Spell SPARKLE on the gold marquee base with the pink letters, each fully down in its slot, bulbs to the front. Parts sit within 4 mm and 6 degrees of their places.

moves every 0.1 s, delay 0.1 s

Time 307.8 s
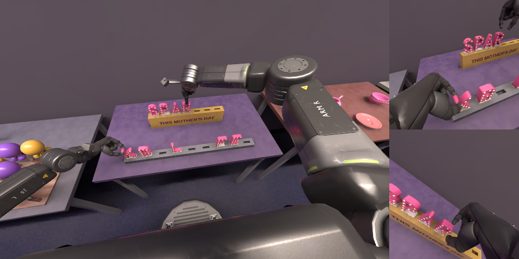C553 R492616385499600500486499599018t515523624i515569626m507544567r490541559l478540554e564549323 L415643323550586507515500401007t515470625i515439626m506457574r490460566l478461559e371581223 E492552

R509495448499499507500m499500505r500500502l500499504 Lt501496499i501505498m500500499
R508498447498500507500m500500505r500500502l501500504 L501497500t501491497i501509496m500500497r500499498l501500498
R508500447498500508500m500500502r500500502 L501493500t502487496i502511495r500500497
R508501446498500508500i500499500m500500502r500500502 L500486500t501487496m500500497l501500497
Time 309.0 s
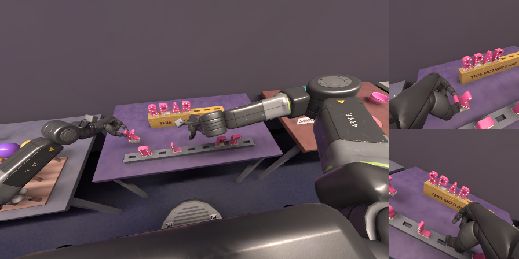C553 R498625336475597497485500599019t515523624i515570625m506543574r490541565l478539560e591557317 L423625341550586507514500401005t515469624i516441625m506456566r490460559l479460553e374587237 E492552

R501500499500500501500 L553492522i502512496m500500497l500499498
L553492520
L554492519m500499498r499499499l500499499
L553492519
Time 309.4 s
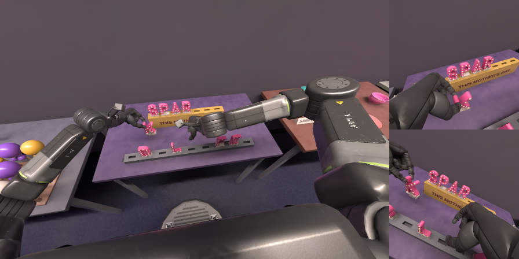C553 R498625336474596496485500599019t515523624i515570625m506543574r490541565l478539560e591558317 L444623350550586507515500401005t515469624i516441625m506456563r490459557l478459551e384596253 E492552

L554493518
L554493517r500498499e537512535
L554493517e540510534
L554492518
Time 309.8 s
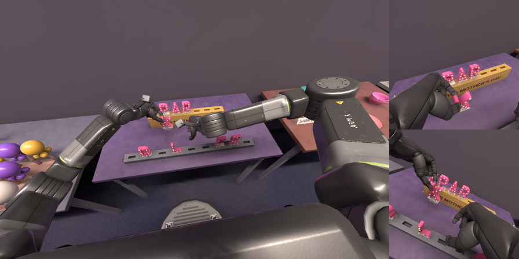C553 R498625336474596496485500599019t515523624i515570625m506543574r490541565l478539560e591558317 L465620358550586507515500401006t515469624i516441625m506455563r490458556l478458551e397601267 E492552

L553493520
L552493522
L550493523
L549492525
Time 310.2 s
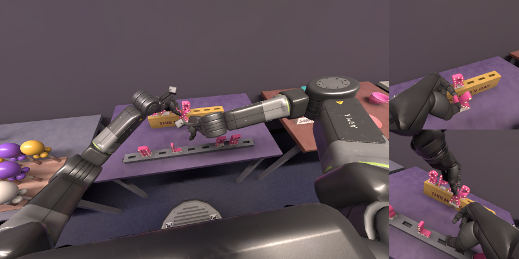C553 R498625336474596496485500599019t515523624i515570625m506543574r490541565l478539560e590558316 L486618367550586507515500401006t515469624i516441625m506455563r490457556l478458551e413602281 E492552

L545493531e535474533
L537494538e528461535
Re499496501 L518497543e523461529
L502501544
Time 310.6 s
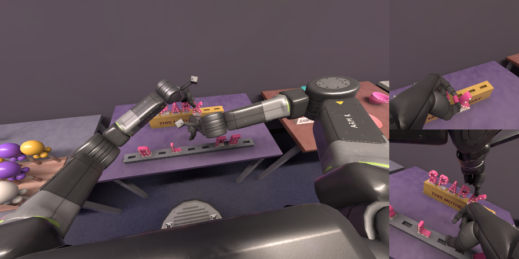C553 R498625336474596496485500599019t515523624i515570625m506543574r490541565l478539560e590557316 L503616380550587507514500401006t515469624i516441625m506455563r490457556l478458551e428592294 E492552

L494505535
L493508522
L495506510
hold
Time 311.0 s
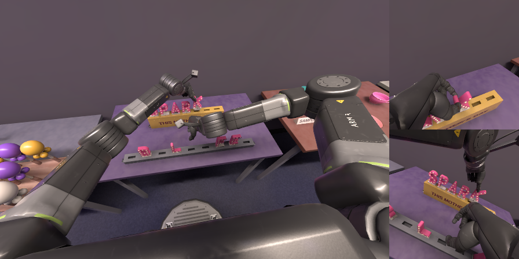C553 R498625336474596496485500599019t515523624i515570625m506543574r490541565l478539560e590556316 L502619393550587507514499401006t515469624i516441625m506455563r490457556l478458551e436584300 E492552

hold
hold
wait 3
R499499499 L498499498
R498499499
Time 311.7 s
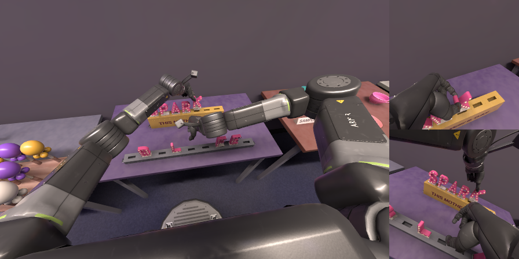C553 R498625336474596496485500599019t515523624i515570625m506543574r490541565l478539560e590556316 L502619393550586507515500401006t515469624i516441625m506455563r490457556l478458551e437584300 E492552

hold
L499498499
hold
hold
L498500498500499499500
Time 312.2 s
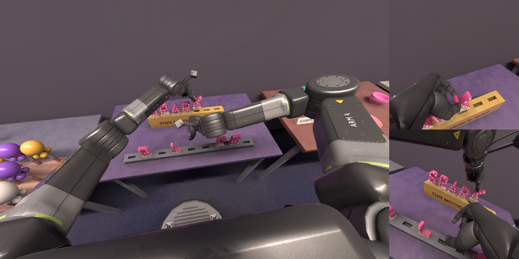C553 R497625336474596496485500599019t515523624i515570625m506543574r490541565l478539560e590557317 L502619393550586507515500401006t515469624i516441625m506455563r490457556l478458551e436584300 E492552

L497502498499498498500
L497503497499498497500
L499504498
L499505498t502488497
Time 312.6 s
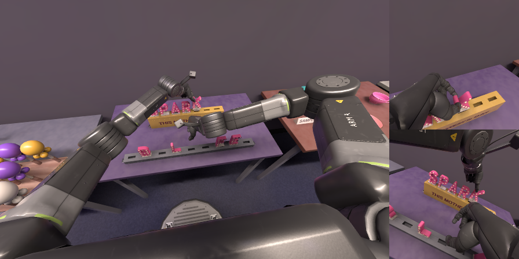C553 R497625336474596496485500599019t515523624i515570625m506543574r490541565l478539560e590557317 L501620393552585508517499401006t515469624i516441625m506455563r490457556l478458551e435585299 E492552

L500505499
L500505499
L500504499
L499504499
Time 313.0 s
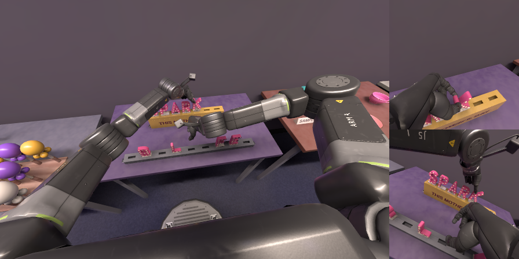C553 R497625336474596496485500599019t515523624i515570625m506543574r490541565l478539560e590557317 L501623393552585508517498401006t515469624i516441625m506455563r490457556l478458551e436586299 E492552

L499504499
L499505498
L499505498
L499503499
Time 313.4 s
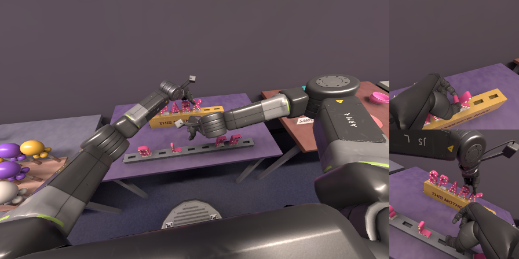C553 R497625336474596496485500599019t515523624i515570625m506543574r490541565l478539560e590557317 L501625393552585508517498401006t515469624i516441625m506455563r490457556l478458551e436587299 E492552

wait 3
Lt501494498i501506498
R499499499 Lt499500500i500501500
R492499498 L500498499t500501500i500499500
R484499496 L500496499t500501500i500498500
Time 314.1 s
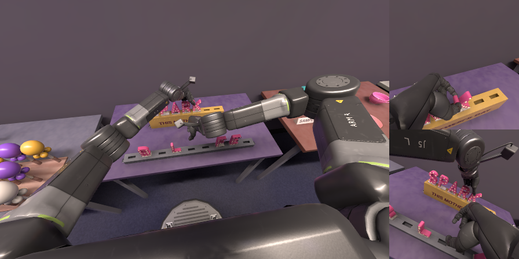C553 R497625336474596496485500599019t515523624i515570625m506543574r490541565l478539560e590557317 L501626393552585508517498401007t515470624i516441626m506455563r490457556l478458551e436587299 E492552

R470501494 L499490499t501502500i500498500
R459505493500500499500 L496483497t500503500i499497500
R455512492 L485476489t500507500i499491500m500501504r500501504l500501503
R459518492 L473474480t500505500
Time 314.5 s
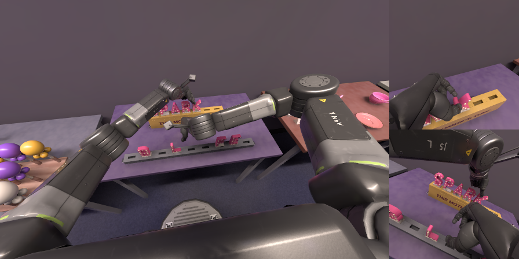C553 R487626334474597496485500599019t515523624i515570625m506543574r490541565l478539560e578559320 L501623393552585508517498401010t516472624i516438626m506455563r490457556l478458551e435586299 E492552

R473520494500500500500 L461480471t500503500m500501508r500502507l501502506
R487517496 L455489465500501499500i500498500r500500504e449512476
R497510498 L453497463r500499504l500500503
L453500464500501499500m500500502r500500502l500500502
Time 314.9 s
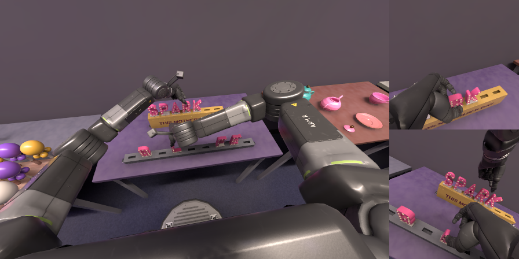C553 R476634332475597496485500599019t515523624i515570625m506543574r490541565l478539560e567565322 L488615383552585508517499401019t515477624i515429626m506457570r490459562l479461557e418588293 E492552

L452501463m500500502r500500502l500500502
L452501463500501499500m500500502
L452501463500501498500m500500502r500501501
L452501464r500501501
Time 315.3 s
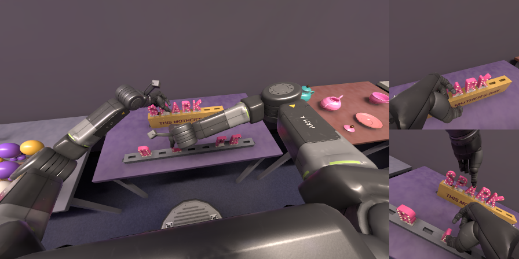C553 R475635332475597496485500599019t515523624i515570625m506543574r490541565l478539560e566566322 L468615368553584508516499401019t515477624i515429626m506457572r490458565l478461559e398590279 E492552

L452501464
L452501464501501499500m500499501r500501501
L453501464
L453500464
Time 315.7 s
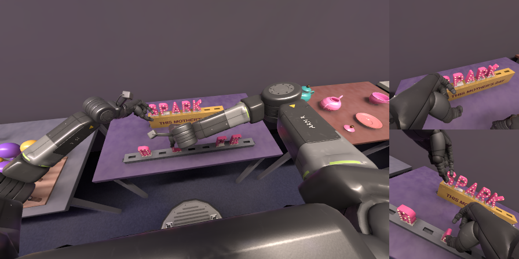C553 R475635332475597496485500599019t515523624i515570625m506543574r490541565l478539560e567566322 L449616354555583509516500401019t515477624i515429626m507457574r490460566l478461559e382587260 E492552

L453500464500500499500
L454500465
L455501466500501499500
L459500468
